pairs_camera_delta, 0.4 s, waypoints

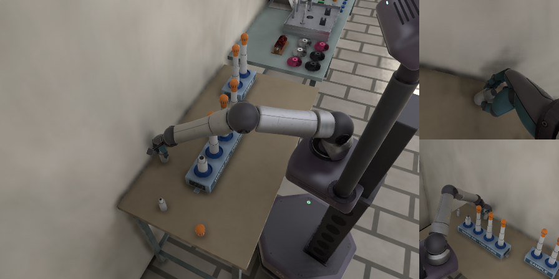R -219 64 1371, 6 64 76, -66 -55 51, 27, tips 14 24 124, 24 65 125, 6 66 125, -10 40 63, -21 39 57. Base. Camera 1884, -6 -64 -77

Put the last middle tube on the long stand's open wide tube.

position x=+12 y=-11 z=-55 rotation rx=-0.3 ry=-3.2 rz=-3.9 grip=-15 thumb thumb_x=+3 thumb_y=+22 thumb_z=-6 index index_x=-2 index_y=-12 index_z=-4 middle middle_x=+0 middle_y=-9 middle_z=-4 ring ring_x=+0 ring_y=+1 ring_z=-5 little little_x=+0 little_y=+1 little_z=-4 | base forward=+0 left=+0 turn_left=+0.0
